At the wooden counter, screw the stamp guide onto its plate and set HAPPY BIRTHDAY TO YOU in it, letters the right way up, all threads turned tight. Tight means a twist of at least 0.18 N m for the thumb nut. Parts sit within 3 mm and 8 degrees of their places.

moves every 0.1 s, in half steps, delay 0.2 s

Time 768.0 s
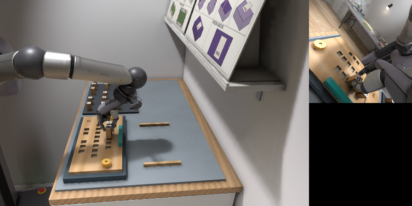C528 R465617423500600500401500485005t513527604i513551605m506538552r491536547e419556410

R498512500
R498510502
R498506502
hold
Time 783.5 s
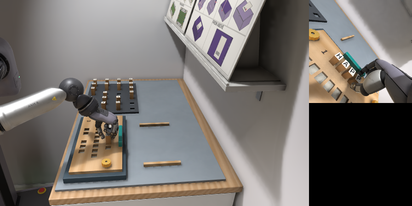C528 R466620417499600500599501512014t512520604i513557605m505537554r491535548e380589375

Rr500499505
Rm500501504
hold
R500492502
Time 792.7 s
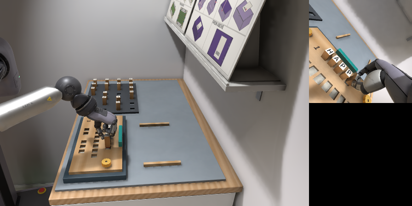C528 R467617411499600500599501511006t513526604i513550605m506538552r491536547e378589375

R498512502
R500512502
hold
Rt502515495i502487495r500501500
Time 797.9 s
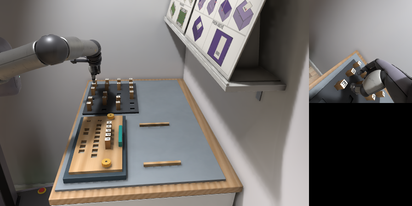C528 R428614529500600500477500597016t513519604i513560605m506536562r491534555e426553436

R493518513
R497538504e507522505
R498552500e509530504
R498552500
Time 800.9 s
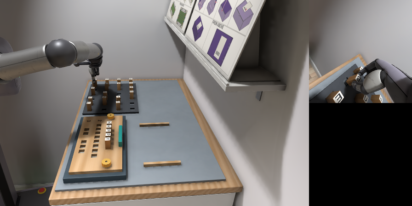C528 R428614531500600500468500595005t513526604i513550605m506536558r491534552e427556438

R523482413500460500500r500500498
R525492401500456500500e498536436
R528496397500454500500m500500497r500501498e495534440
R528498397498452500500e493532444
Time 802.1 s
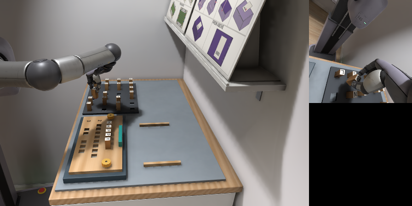C528 R441610482500600501411500546006t512526604i513550605m506537553r491535547e423566412

R526498397498452500500
R528498397498452500500
R528500397498452500500e485482481
R528500399498454500500e485472483
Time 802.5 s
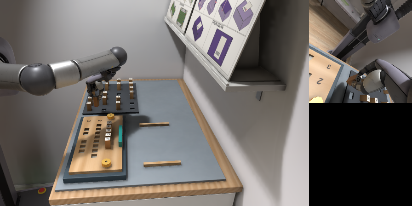C528 R446610464500600501402500519006t512526604i513550605m506537553r491535547e421567408

R523506411498458500500e483466484
R518512426498464500500e488474489
R512520449498476500500e491482494
R508522471498486500500e496494497
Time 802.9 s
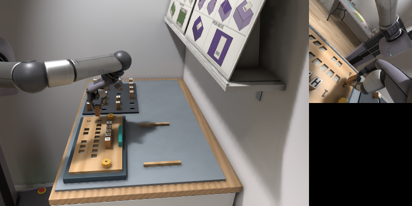C528 R451612446500600500400500492006t512526604i513550605m506537553r491535547e419563405

R502516488e498496500
hold
hold
R498500502
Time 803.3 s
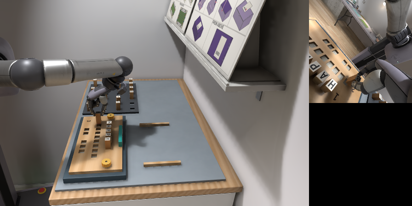C528 R452615444500600500401500488006t512526604i513550605m506537553r491535547e418561405

hold
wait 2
Rt502514495i502488496r500501500
R498502502500498500500
R498508502500496500500
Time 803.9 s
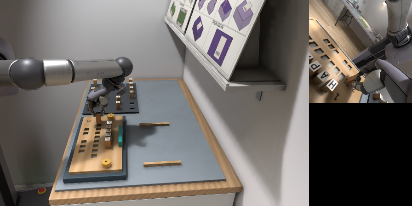C528 R452615444500600500401500488006t512526604i513550605m506537553r491536547e418561405

R498512502e501492504
R498512502e499490504
R498512502e501492504
R498512502
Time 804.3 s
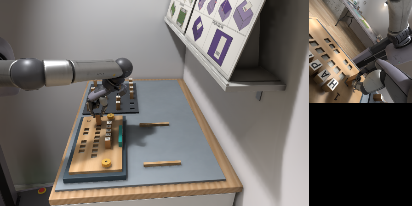C528 R452617444500600500401500486005t513527604i513551605m506537553r491536547e418561405

R498512502
R498512502
R498508502
hold
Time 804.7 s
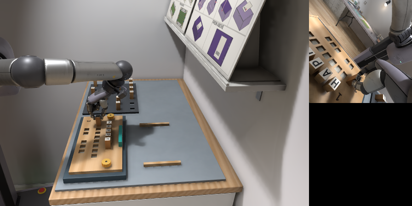C528 R451619444500600500401500486005t513527604i513551605m506537553r491536547e418561406

hold
Rt501510497i502489496
Rt501504499i501496499
Rt500499500i500501500
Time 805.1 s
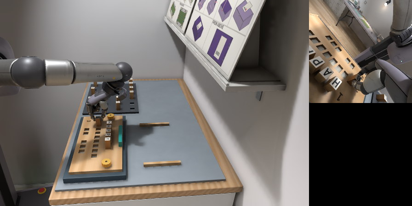C528 R451620444500600500401500486005t513526604i513551605m506537553r491536547e419561406

Rt500498500i500502500
Rt500497500i499503500
Rt500496500i499504500
Rt500495500i500506500m500499504r500499503
Ri500505500m500499503r500499504
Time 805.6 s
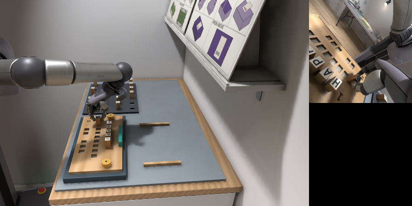C528 R451620444500600500401500486011t513523604i513554605m506537553r491536547e419561406

Rm500500505r500499504
Rm499500505r500499505
Rt500500501m499500505
Rr500499503
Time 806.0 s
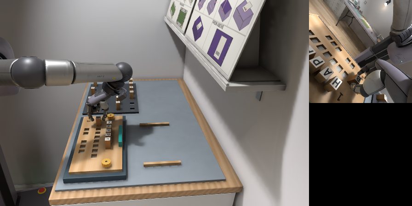C528 R451620444500600500401500486016t513519604i513559605m506537559r491535552e419561406

R498496502m500500502r500499502
R498484502
R498470502
R498464502
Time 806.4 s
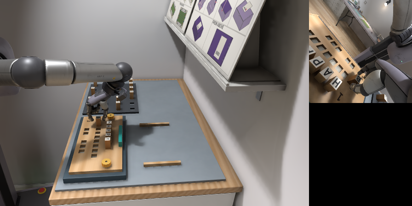C528 R451619444500600500401500486016t513519605i513560606m505536562r491534555e418561406

R499468504
R500480510500506500500
R502490521500512500500
R506496534500524500500
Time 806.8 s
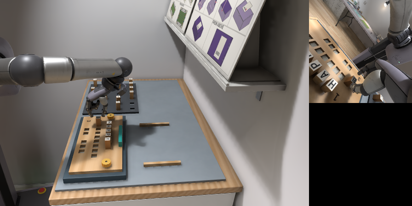C528 R451614444500600500401500487016t513519605i513560606m505536562r491533555e418559406

R508498544500534500500
R510498555500542500500
R509498559500544500500
R511498561500546500500
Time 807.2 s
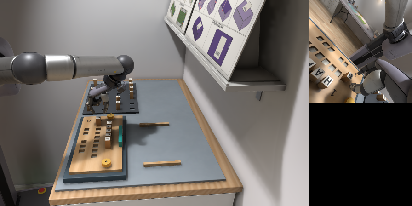C528 R453614451500600500400500505016t513519605i513560606m505536562r491533555e420559409

R511498561500546500500
R511498561500546498500
R509500561500546498500
R509500559500546498500
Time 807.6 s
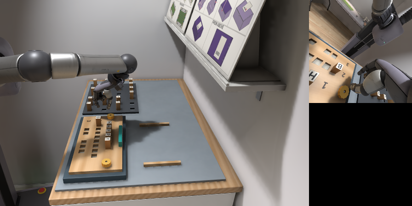C528 R455614460499600499404499528016t513519605i513560606m505536562r491533555e421558413

R509500559500546500500
R511498561502546500500
R511498561502546500500e504504509
R511498561500546500500
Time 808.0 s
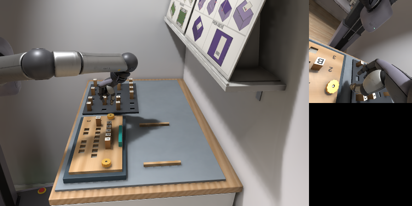C528 R457614471500600499417500556016t513519605i513560606m505536562r491533555e422558415

R509498561500546500500
R509498561500546498500
R511498559500546498500
R511498559500544498500
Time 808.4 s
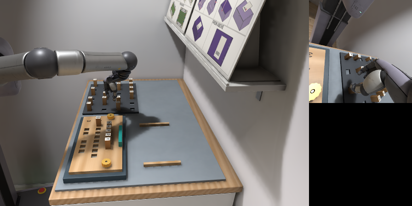C528 R459614480499600500433500574016t513519605i513560606m505536562r491533555e423558417

R511498561500544500500
R509498559502544500500
R508498554502542498500
R506498542500532498500
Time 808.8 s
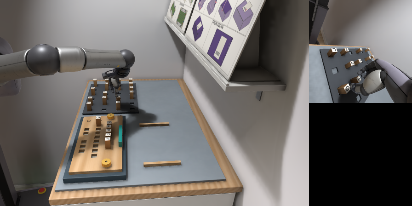C528 R461614490500600499455500589016t513519605i513560606m505536562r491533555e424556420

R504500531500524498500
R501506518
R498516510500506500500
R497534504
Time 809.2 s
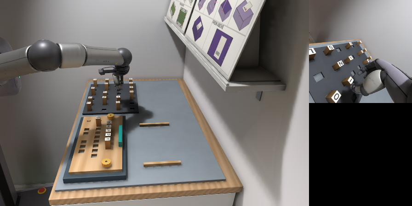C528 R462614497500600500473500596016t513519605i513560606m505536562r491533555e424554422

R498550502
R498552502
R498542500
R498524502
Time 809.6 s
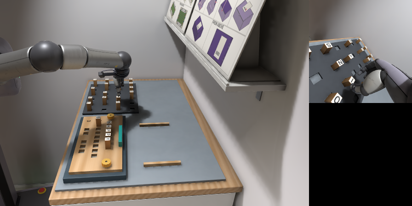C528 R462621498500600500474500597016t513519605i513560606m505536562r491533555e425557423

hold
R498502502
hold
hold
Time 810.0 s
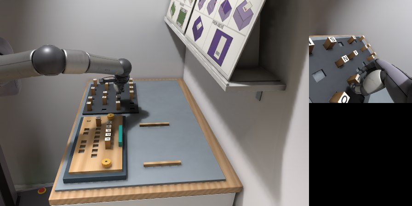C528 R462625498500600500474500597016t513519605i513560606m505536562r491533555e425558423

R498498502500498500500t500506500i500494500
R500498502500496500500
Rt500506500i500494500
Rt500506500i501494500
Rt500505500i501494500
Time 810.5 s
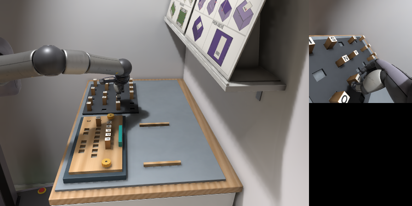C528 R463625498500600500472500596007t513525605i513554606m505536562r491533555e425558423

Rt500502499i500497499
Rt501507497i501493497m500500499r500500499
R498496502t501513495i502488495m500500497r500500498
R498482502t501515495i502486495r500500497
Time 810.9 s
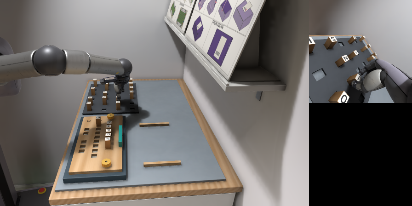C528 R463625498500600500472500596006t513526605i513552606m505536562r491534555e426558423

R496462497500498500500m500500497
R496434489500492500500m500500497r500500498
R494414478500484500500r500500498e487478481
R491412462500474500500m500500497r500500498
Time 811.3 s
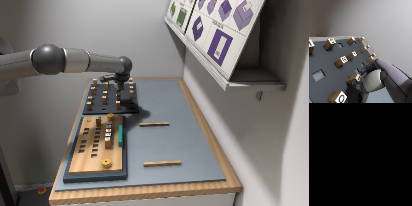C528 R462618497500600500470500595004t513527604i513551605m505537558r491534552e425556423

R489424449500464500500
R487450438500458500500m500500498r500501498
R488474437500456500500m500500498r500501498
R486490434500456500500
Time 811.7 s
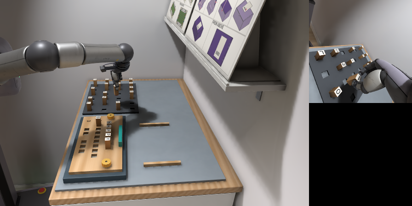C528 R461606489500600500454500589004t513527604i513551605m505537555r491534550e423554419

R486498434498454500500
R486498434498454500500t502514495m500501499r500501498
R486500434498454500500
R486498434500454500500
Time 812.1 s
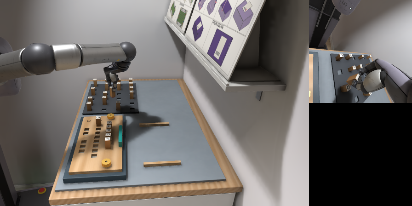C528 R459605478500600500432500573005t513527604i513551605m505537554r491535548e422555415

R486500434500454500500
R488498435500456502500
R488498435498456502500
R488498435498456500500
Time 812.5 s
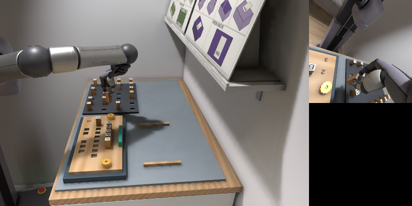C528 R457606464500600501413500549005t513527604i513552605m505538553r491535547e421556412

R486498434498454500500
R486498434500454500500
R486498434500454500500
R486498434498454500500
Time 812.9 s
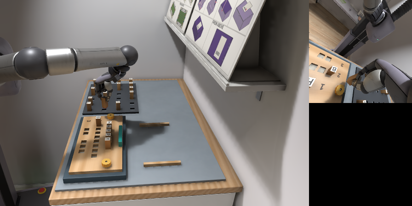C528 R455606453500600501403500524005t513527604i513552605m505538553r491535547e419556409

R486498436498456500500e486494479
R487498440498458500500e483486482
R489500449500464500500e484482487
R493504464500474500500
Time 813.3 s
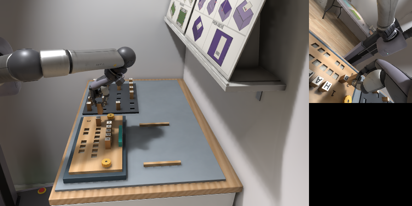C528 R453606443500600500400500501005t513527604i513552605m505538553r491535547e417555405

R494512477500484500500
R496528489
R497544495498496500500
R498546502
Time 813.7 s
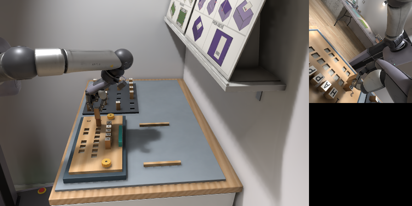C528 R452609437500600500401500488005t513527604i513552605m505538553r491535547e415554404

R500536502
R500522502
hold
hold
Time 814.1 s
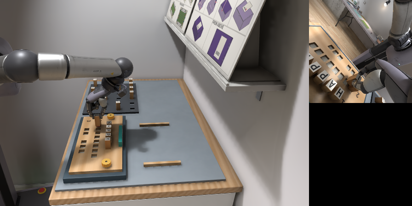C528 R453615437500600500401500488005t513527604i513552605m505538553r491535547e416556404

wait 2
R498500502
R497506504502496502500
R497510504501494504500
R499512504
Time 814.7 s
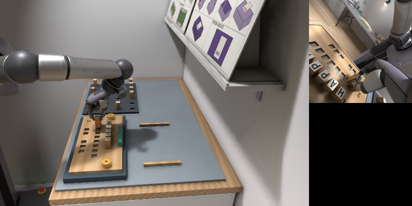C528 R452616438499600500401500487005t513527604i513552605m505538553r491535547e416557404

R500512502
R498512502
R498512502
R498512502
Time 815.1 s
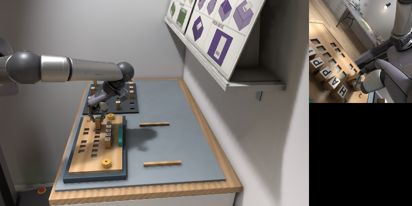C528 R453618438498600500401498485005t513527604i513552605m505538553r491535547e417557405

R498510502
R498506502
hold
hold
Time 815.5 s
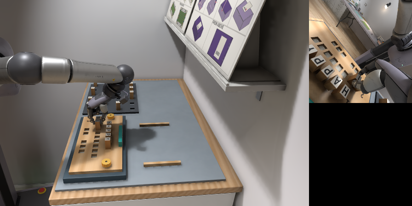C528 R452620438498600500401498485005t513527604i513552605m505538553r491535547e417558405

hold
Rt500507498i501492498
Rt500501500i500499500
Rt500499500i500501500
Rt500497500i500502500
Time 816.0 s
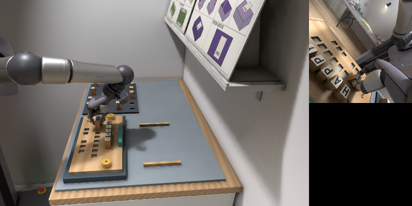C528 R452620438498600500401498485007t513526604i513553606m505538553r491535547e417558405

Rt500497500i500503500
Rt500494500i500506500m500500502r500499502
Rr500499504
Rm500499506r500499506
Rm500499506
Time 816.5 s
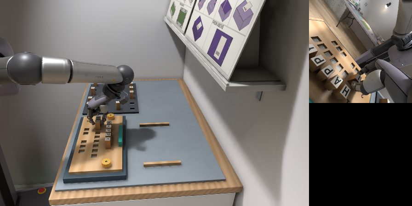C528 R452620438498600500401498485015t513521604i513558606m505538555r491535549e417558405

Rm500499506r500500504
Rm500500502r500500503
Rm500500502
R500490502
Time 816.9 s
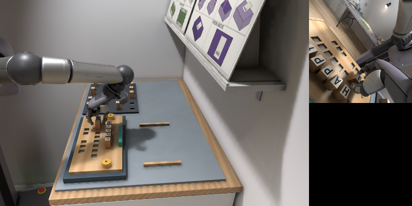C528 R452620438498600500401498485016t513519604i513560606m505536561r491534554e417558405

R500476502
R498466502
R498466502
R498472510498504500500
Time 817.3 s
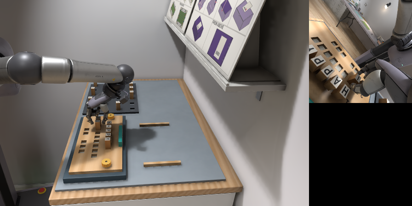C528 R453618438498600500401498485016t513519604i513560606m505536562r491534555e417557405

R499484526498510500500
R501492549498520500500
R500498575500530500500
R502498594500538500500
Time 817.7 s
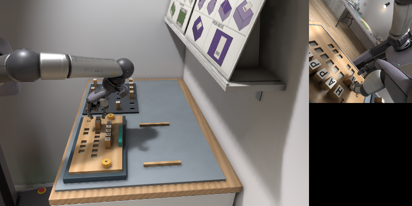C528 R453614440498600500401498489016t513519604i513560606m505536562r491534555e417556407

R502498606500544500500
R501498610500546500500
R501500612500548500500e520504543
R501500612500548500500
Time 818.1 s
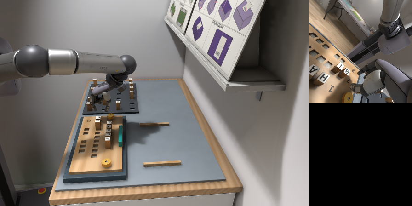C528 R453614458498600500401498514016t513519604i513560606m505536562r491534555e421555415

R501498612500548498500
R501498612500546498500
R500498614500546498500
R500498614500546500500
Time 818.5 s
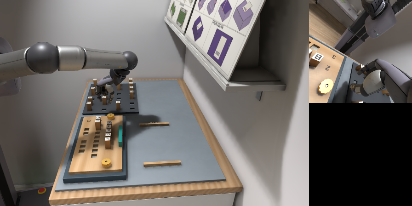C528 R454614477499600500409499542016t513519604i513560606m505536562r491534555e424555422

R501498612502546500500
R501498612502546498500
R503498613500548498500
R501498612500548498500
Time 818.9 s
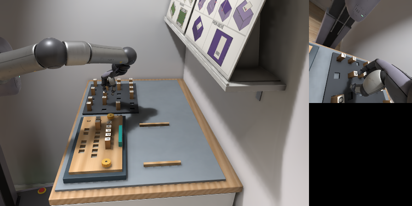C528 R454614494498600500422499562016t513519604i513560606m505536562r491534555e426554432

R501498612500546498500
R501498612500546498500
R501500612500546498500
R501500612500546498500
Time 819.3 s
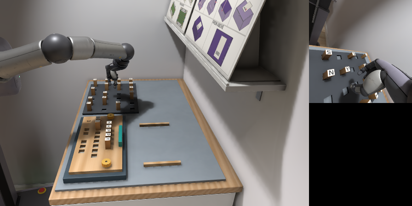C528 R455614516499600500445500583016t513519604i513560606m505536562r491534555e426553442

R501498612500546498500
R501498610500546498500
R502498606500544498500
R501498592500538498500
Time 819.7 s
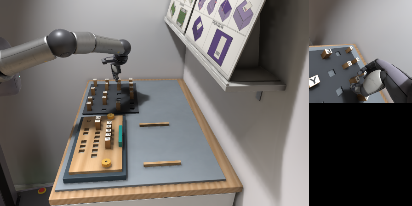C528 R456614533500600500466500594016t513519604i513560606m505536562r491534555e425552455

R500498571500530498500
R499502547502520500500
R499510524
R498524508
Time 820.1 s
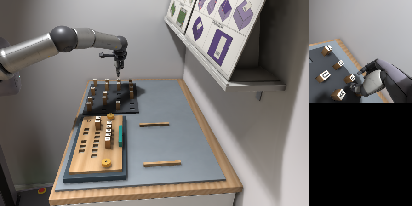C528 R456614548500600499487501599016t513519604i513560606m505536562r491534555e421552466

R498544502
R498554500
R498550500
R498534500
